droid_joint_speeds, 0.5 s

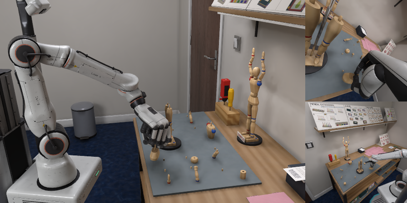R joints -35 -13 135 -63 60 61, 448 126 84, -5 -17 -98, 95 -31 0, 0, tips 24 54 154, 26 76 157, 9 64 90, -14 60 80, -31 59 74. Torso joints 383. Camera 626 -925 697, -16 92 -35, 99 16 -3

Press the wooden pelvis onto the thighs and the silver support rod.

[-0.02, -0.10, -0.08, 0.05, 0.13, -0.22, 1.00, 0.000, 0.000, 0.000, 0.000, 0.000, 0.000, 0.000, 0.000, 0.000, 0.000, 0.000, 0.000, 0.000, 0.000, 0.000, 0.000]
